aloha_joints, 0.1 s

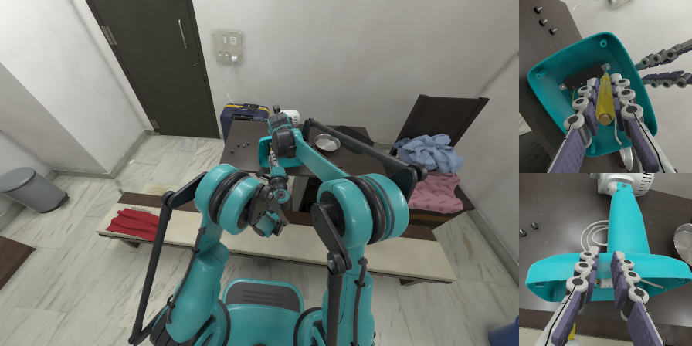R joints -17 30 112 -20 48 -154, 769 -22 213, 72 -4 -70, -4 -100 2, 17. L joints -30 38 158 -80 40 159, 661 5 157, 98 17 -11, 15 -21 97, 14. Torso joints 13. Camera 50 7 766, 64 6 -77, 9 -100 0
[-0.519, 0.655, 2.761, -1.401, 0.699, 2.772, 0.12, -0.294, 0.522, 1.960, -0.347, 0.831, -2.683, 0.15, 0.013]

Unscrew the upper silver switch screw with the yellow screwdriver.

[-0.522, 0.651, 2.755, -1.406, 0.701, 2.293, 0.00, -0.293, 0.526, 1.962, -0.339, 0.836, -2.685, 0.15, 0.013]
